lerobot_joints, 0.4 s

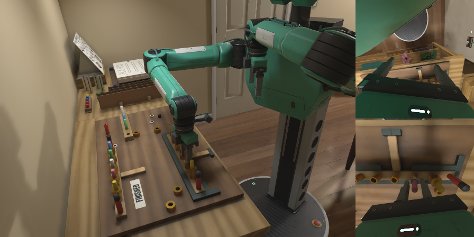R joints 93 30 -100 103 -90 81 -96, 559 -94 94, 0 0 -100, 19 98 0, 30. L joints 113 7 -76 129 119 -88 82, 247 -37 294, -1 0 -100, 67 74 -1, 110. Torso joints 623. Base. Camera 1006 483 678, -51 -70 -50, -78 62 -8
{"right_j1.pos": 93.1, "right_j2.pos": 30.4, "right_j3.pos": -99.7, "right_j4.pos": 103.2, "right_j5.pos": -89.7, "right_j6.pos": 81.5, "right_j7.pos": -96.3, "right_grip.pos": 27, "left_j1.pos": 113.2, "left_j2.pos": 7.3, "left_j3.pos": -75.9, "left_j4.pos": 128.6, "left_j5.pos": 118.6, "left_j6.pos": -87.9, "left_j7.pos": 81.8, "left_grip.pos": 100, "t1.pos": 623.4, "forward.pos": 0.0, "left.pos": 0.0, "turn_left.pos": 0.0}

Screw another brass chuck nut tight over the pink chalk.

{"right_j1.pos": 97.7, "right_j2.pos": 27.1, "right_j3.pos": -97.2, "right_j4.pos": 97.5, "right_j5.pos": -84.2, "right_j6.pos": 85.3, "right_j7.pos": -103.2, "right_grip.pos": 35, "left_j1.pos": 113.1, "left_j2.pos": 7.5, "left_j3.pos": -75.8, "left_j4.pos": 128.6, "left_j5.pos": 118.6, "left_j6.pos": -88.0, "left_j7.pos": 81.7, "left_grip.pos": 100, "t1.pos": 622.5, "forward.pos": 0.0, "left.pos": -0.1, "turn_left.pos": 0.0}
